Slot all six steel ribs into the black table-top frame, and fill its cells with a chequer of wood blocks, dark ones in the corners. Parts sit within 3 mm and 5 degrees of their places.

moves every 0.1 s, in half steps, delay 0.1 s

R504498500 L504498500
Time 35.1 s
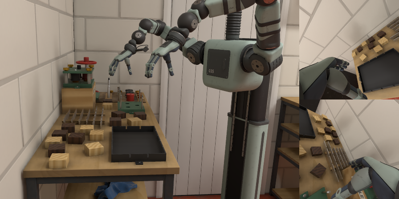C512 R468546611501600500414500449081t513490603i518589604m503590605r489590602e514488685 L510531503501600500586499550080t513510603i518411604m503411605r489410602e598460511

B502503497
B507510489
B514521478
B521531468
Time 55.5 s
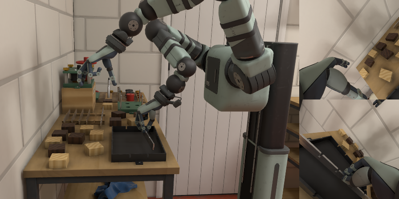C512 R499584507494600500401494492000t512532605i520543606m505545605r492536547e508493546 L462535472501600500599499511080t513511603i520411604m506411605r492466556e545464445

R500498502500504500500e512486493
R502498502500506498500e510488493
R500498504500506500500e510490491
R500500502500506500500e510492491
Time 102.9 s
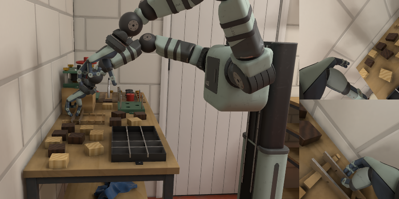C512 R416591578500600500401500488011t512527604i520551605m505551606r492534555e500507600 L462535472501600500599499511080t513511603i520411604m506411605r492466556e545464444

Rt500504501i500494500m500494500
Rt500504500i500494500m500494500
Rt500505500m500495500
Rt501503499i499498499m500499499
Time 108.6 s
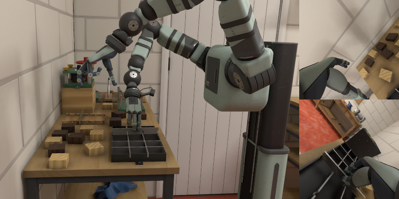C512 R491584513501600494512494401000t512532604i520544606m505545606r492536547e503492592 L462535472501600500599499511080t513511603i520411604m506411605r492466556e545464444

R504500498498504504500
R504498498498504504500
R504498500498504502500
R504500500498502502500e496510504
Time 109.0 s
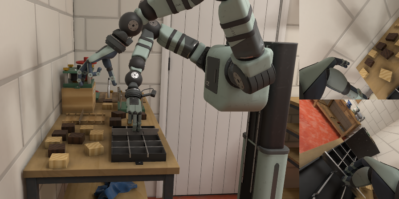C512 R491584513499600493509493401000t512532604i520544606m505545606r492536547e503492593 L462535472501600500599499511080t513511603i520411604m506411605r492466556e545464444

R502506500e494514502
R502510500
R502512500
R502510500
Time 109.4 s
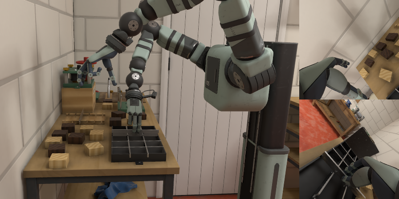C512 R491586513498600492509493401000t512532604i520544606m505545606r492536547e502494593 L462535472501600500599499511080t513511603i520411604m506411605r492466556e545464444

R502506502
hold
hold
R502498500
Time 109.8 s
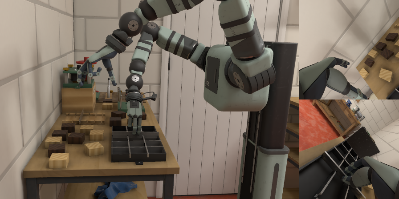C512 R491588513498600492509493401000t512532604i520544606m505545606r492536547e502495593 L462535472501600500599499511080t513511603i520411604m506411605r492466556e545464444

hold
hold
R502500498502500500500
R502504498
R502508500
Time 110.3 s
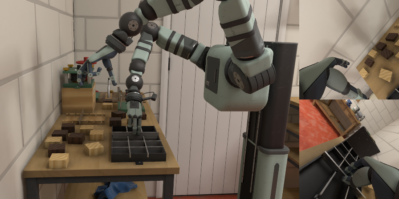C512 R491588512498600493509493401000t512532604i520544606m505545606r492536547e502495592 L462535472501600500599499511080t513511603i520411604m506411605r492466556e545464444

R502508502
R502512502
R502498502
hold
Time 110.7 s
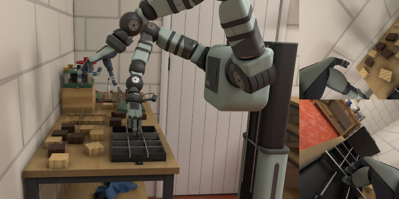C512 R491589513498600493509493401000t512532604i520544606m505545605r492536547e502495592 L462535472501600500599499511080t513511603i520411604m506411605r492466556e545464444

hold
hold
hold
hold
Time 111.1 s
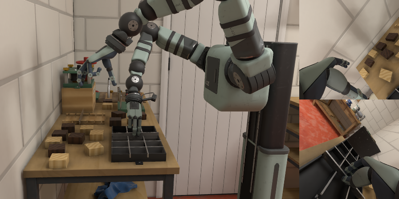C512 R491589513498600493509494401000t512532604i520544606m505545605r492536547e502495592 L462535472501600500599499511080t513511603i520411604m506411605r492466556e545464444

R502494500
hold
R502494502498498500500
R502494502498496502500
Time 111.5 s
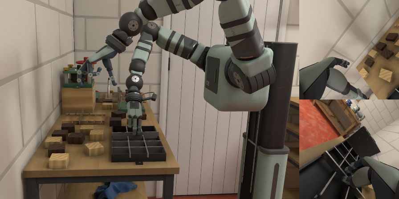C512 R491588513498600493509493401000t512532604i520544606m505545605r492536547e502495592 L462535472501600500599499511080t513511603i520411604m506411605r492466556e545464444

R502496502498496502500
R502496502498496502500
hold
hold
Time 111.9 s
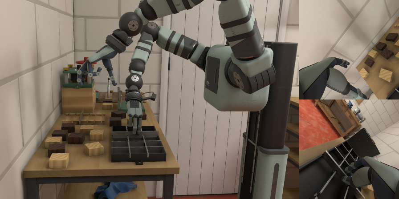C512 R491587513497600492512492401000t512532604i520544606m505545605r492536547e502495593 L462535472501600500599499511080t513511603i520411604m506411605r492466556e545464444

hold
R502502500
R502506500
R502508500502500502500
R502508500
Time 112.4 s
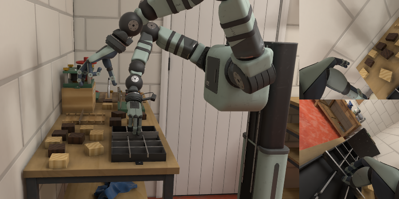C512 R491589513497600492512492401000t512532604i520544606m505545605r492536547e502496592 L462535472501600500599499511080t513511603i520411604m506411605r492466556e545464444

R502510500
R502512500
R502510500
R502508500
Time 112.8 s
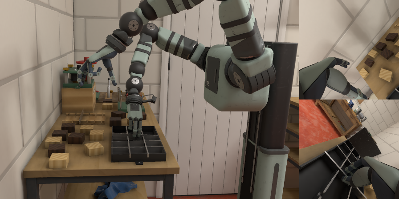C512 R491591513496600492512493401000t512532605i520544606m505544605r492536547e501497591 L462535472501600500599499511080t513511603i520411604m506411605r492466556e545464444

hold
hold
R502500500t501509497i499496498m500496498 L492512502t500498501i500504501m500502500
Rt500503499i500499499m500499499 L476530507t500495501i500508501m500505500
